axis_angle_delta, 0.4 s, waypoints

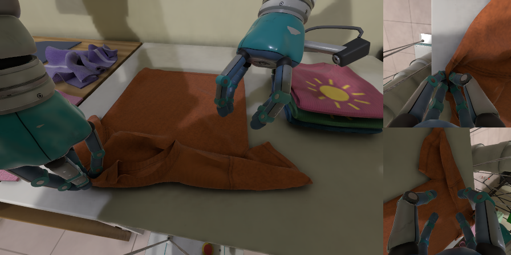R 333 -42 76, -50 20 -84, -30 87 39, 53, tips 0 -33 123, 34 0 124, 0 33 123, -33 0 123. L 211 178 31, -17 0 -99, 63 77 -11, 0, tips 0 8 124, 7 0 126, 0 -5 127, -9 0 126. Base. Head 9 49. Camera 155 12 233, 65 10 -75, 15 -99 0

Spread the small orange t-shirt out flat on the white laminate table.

right position: -0.1 1.1 -0.1; rotation: 0.09 0.48 0.88 3.1; gripper: 5.3; thumb: 0.0 0.0 0.0; index: 0.0 0.0 0.0; middle: 0.0 0.0 0.0; ring: 0.0 0.0 0.0
left thumb: 0.0 -2.5 -1.8; index: -3.7 0.0 -3.1; middle: 0.0 4.0 -3.1; ring: 3.7 0.0 -3.1
base: 0.0 0.0 0.0
